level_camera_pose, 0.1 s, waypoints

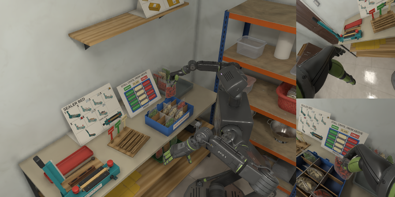R 137 1143 1692, -32 88 -34, -84 -11 53, 2, tips 15 37 125, 21 54 125, 4 54 125, -10 40 66, -21 39 59. L 109 1016 847, 0 100 0, 99 0 -15, 96, tips 15 12 123, 21 -106 124, 4 -106 125, -13 -107 122, -28 -104 102. Base. Camera 1361, -2 60 80, 100 4 0
R534786673468588466416489553002t500500500i500500500m500500500r500500500l500500500 L527754462500600500599500485096t500500500i500500500m500500500r500500500l500500500 B500500500

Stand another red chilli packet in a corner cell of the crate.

R534787670470588464413489548000t501504499i500498499m500499499r500500499l499501499
